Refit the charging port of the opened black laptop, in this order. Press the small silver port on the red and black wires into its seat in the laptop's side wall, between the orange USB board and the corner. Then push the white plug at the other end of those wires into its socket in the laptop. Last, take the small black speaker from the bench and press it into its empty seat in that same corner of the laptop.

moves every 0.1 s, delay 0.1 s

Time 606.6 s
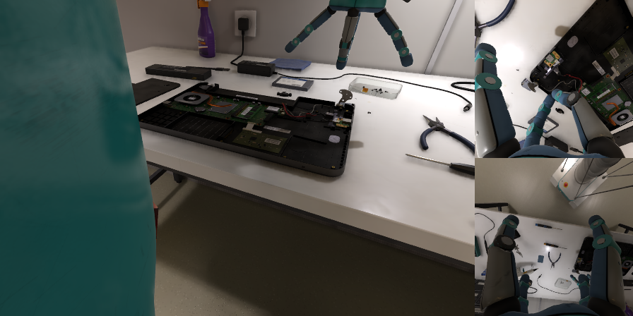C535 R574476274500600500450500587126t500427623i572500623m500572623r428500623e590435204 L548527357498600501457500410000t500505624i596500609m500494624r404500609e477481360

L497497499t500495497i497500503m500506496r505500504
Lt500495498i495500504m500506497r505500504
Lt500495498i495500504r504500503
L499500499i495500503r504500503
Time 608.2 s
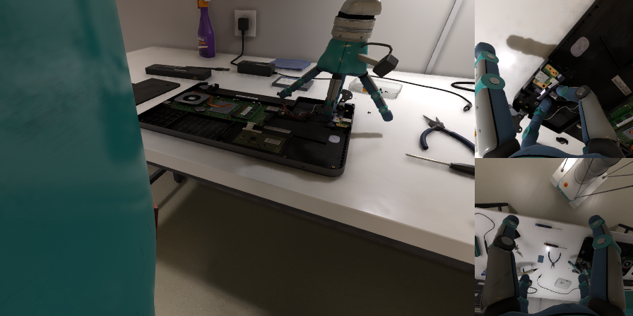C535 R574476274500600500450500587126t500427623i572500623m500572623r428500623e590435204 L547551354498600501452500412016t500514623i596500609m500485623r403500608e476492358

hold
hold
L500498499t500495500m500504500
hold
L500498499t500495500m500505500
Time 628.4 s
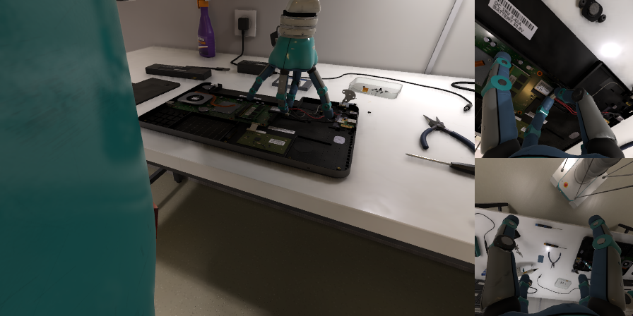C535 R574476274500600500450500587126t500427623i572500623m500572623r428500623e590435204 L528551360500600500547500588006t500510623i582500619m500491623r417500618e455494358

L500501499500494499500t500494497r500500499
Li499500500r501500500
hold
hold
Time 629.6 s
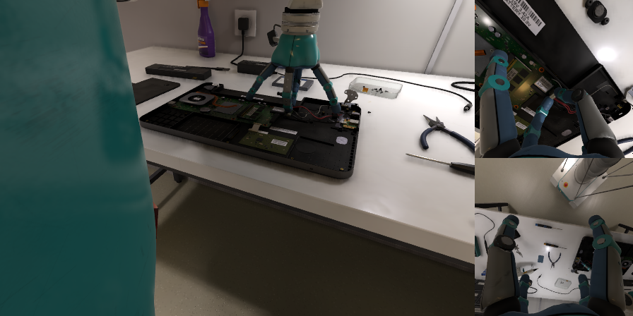C535 R574476274500600500450500587126t500427623i572500623m500572623r428500623e590435204 L529549359502600499541500591007t500510623i586500616m500489623r413500616e456494358

L503500498500501500500i501500499r498500498
L502502498i501500499r497500497
L500502499
L499501500
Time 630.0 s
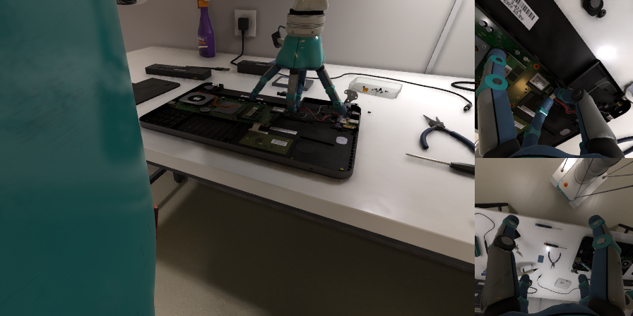C535 R574476274500600500450500587126t500427623i572500623m500572623r428500623e590435204 L531550358502600499542500591007t500510623i587500615m500490623r413500616e457495358

L499501500
hold
hold
L499499498
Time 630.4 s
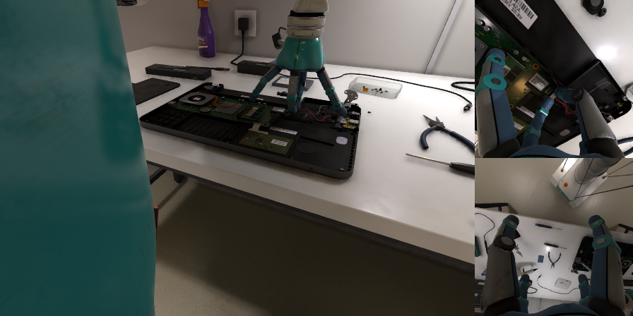C535 R574476274500600500450500587126t500427623i572500623m500572623r428500623e590435204 L531550358502600499542500591006t500510623i588500615m500491622r413500616e457495358

L500498496
L500498494501501501500
L499499493501502502500
L498500494
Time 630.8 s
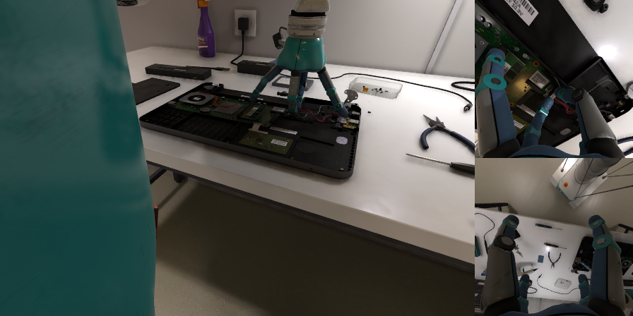C535 R574476274500600500450500587126t500427623i572500623m500572623r428500623e590435204 L531550356501600500543500590007t500510623i588500615m500490623r413500616e458495358

L498501495
L497501496
L497501498
L498500500
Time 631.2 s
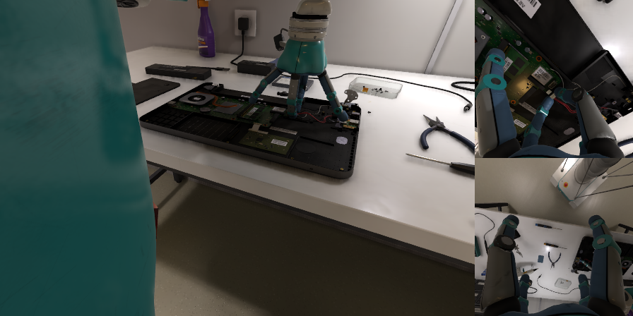C535 R574476274500600500450500587126t500427623i572500623m500572623r428500623e590435204 L530551355500600500543500590007t500510623i588500615m500490623r413500616e458496358

hold
L498498501
L498497501
L498497500502500499500
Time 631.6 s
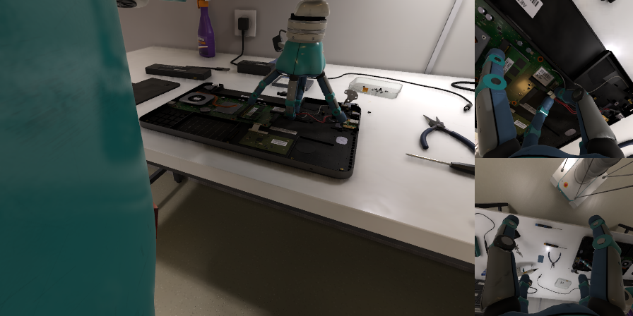C535 R574476274500600500450500587126t500427623i572500623m500572623r428500623e590435204 L530551355500600500543500590007t500510623i588500615m500490623r413500616e457495358

L498497500504500498500
L497497500505500497500
L497497500506500497500
L498499499505500498500
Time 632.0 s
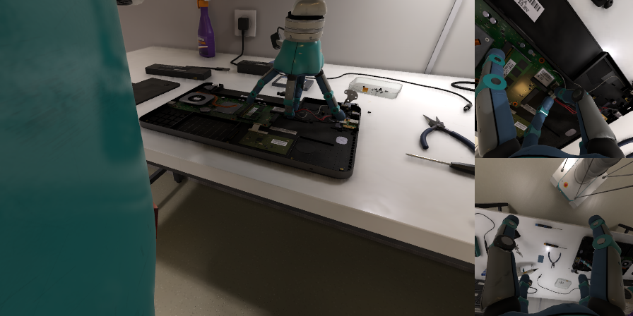C535 R574476274500600500450500587126t500427623i572500623m500572623r428500623e590435204 L529550355504600507543492590007t500510623i588500615m500490623r413500616e455494358

L498499500504500498500
L497499500504500498500
hold
hold
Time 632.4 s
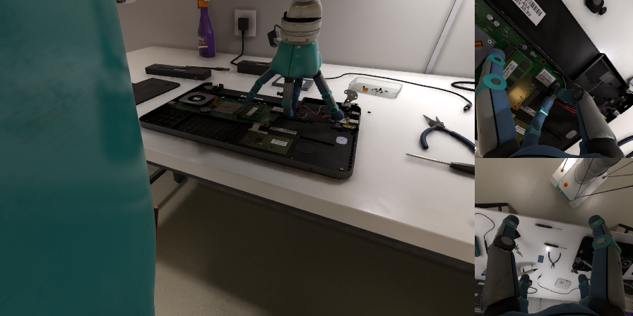C535 R574476274500600500450500587126t500427623i572500623m500572623r428500623e590435204 L529550355506599512543487589007t500510623i588500615m500490623r413500616e453494358

hold
L499499499504500501500i500500501m500505497
L500499498507500501500
L501500498509500501500i499500501m500505498
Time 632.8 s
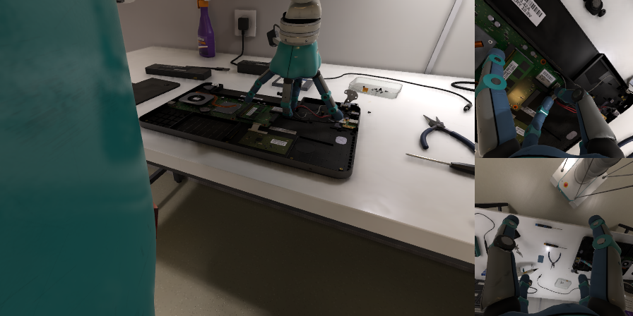C535 R574476274500600500450500587126t500427623i572500623m500572623r428500623e590435204 L528550355505599516543483589007t500510623i588500615m500490623r413500616e454494358

L501500498508500501500i499500500r497500497
L500499499506501500500i501500499
Li499500500
L498499500501500499500
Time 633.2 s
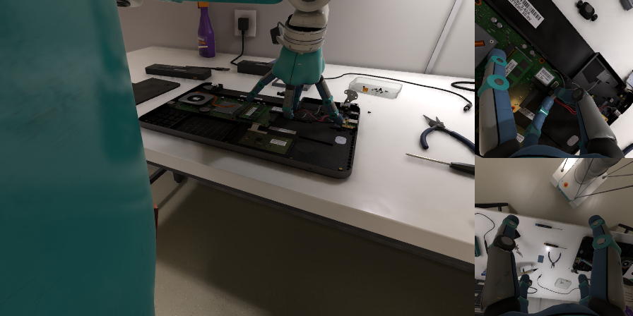C535 R574476274500600500450500587126t500427623i572500623m500572623r428500623e590435204 L529551355505597526544475586007t500510623i588500615m500490623r413500616e456495358

L498499500
L498499501
L498499501
hold
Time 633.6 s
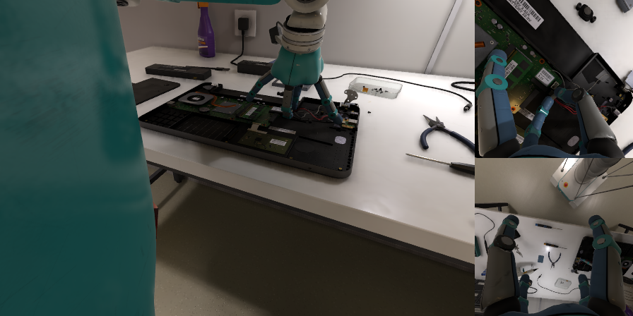C535 R574476274500600500450500587126t500427623i572500623m500572623r428500623e590435204 L528551355505596526544474586007t500510623i586500616m500490623r413500616e455495358

L498500500
L498500500
L498499501
L498499500
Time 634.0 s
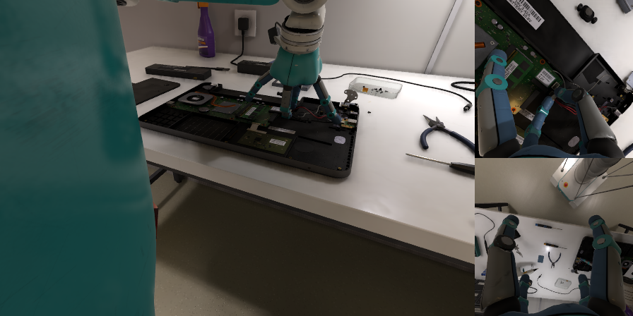C535 R574476274500600500450500587126t500427623i572500623m500572623r428500623e590435204 L528551355505596526544474586007t500510623i586500616m500490623r413500616e454495358

Lt500495498m500506497
Li499500501r497500498
Lt500494497i498500502m500507496r498500498
L499499501499500500500i497500502r498500499
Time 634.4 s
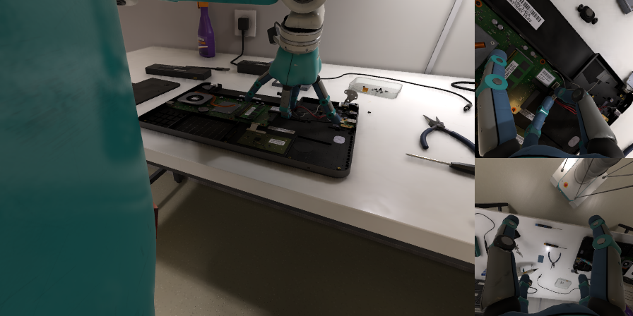C535 R574476274500600500450500587126t500427623i572500623m500572623r428500623e590435204 L528551355505596526543474586006t500510624i586500616m500491622r412500616e454495358

L499495502493500496500i497500502m500506497
L498490504486500492500t500495498i499500500m500504498r501500501
L497488507482501489500i501500499r501500500
L497489508481501489500t500496498i503500498m500504498r499500499
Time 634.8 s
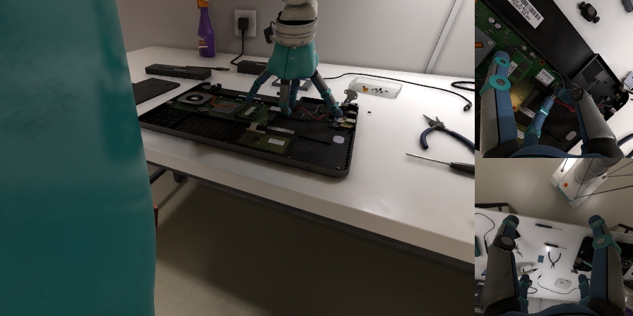C535 R574476274500600500450500587126t500427623i572500623m500572623r428500623e590435204 L527549356513598512542484589007t500510623i583500618m500490623r412500615e447491358

L498495509484501495500r498500498
L500500508488501503500i503500498r495500497
L501503505494501507500i503500498m500504498
L501504502499501507500t500497499r495500496
